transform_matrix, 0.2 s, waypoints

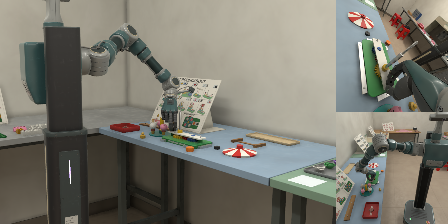R 158 -565 57, 0 -1 -100, -87 50 -1, 19, tips 16 31 124, 24 64 125, 6 65 125, -10 43 56, -22 42 51. Base. Camera -1556 307 424, 89 -44 -15, -44 -90 0
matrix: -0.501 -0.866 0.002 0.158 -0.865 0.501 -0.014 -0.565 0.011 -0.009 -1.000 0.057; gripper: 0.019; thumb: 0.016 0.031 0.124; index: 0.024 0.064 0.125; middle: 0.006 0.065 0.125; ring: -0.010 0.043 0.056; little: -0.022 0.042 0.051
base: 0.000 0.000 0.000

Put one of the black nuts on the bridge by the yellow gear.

matrix: -0.823 -0.568 0.007 0.158 -0.568 0.823 -0.010 -0.564 0.000 -0.012 -1.000 0.055; gripper: 0.004; thumb: 0.017 0.045 0.119; index: 0.023 0.056 0.122; middle: 0.006 0.059 0.123; little: -0.021 0.041 0.051
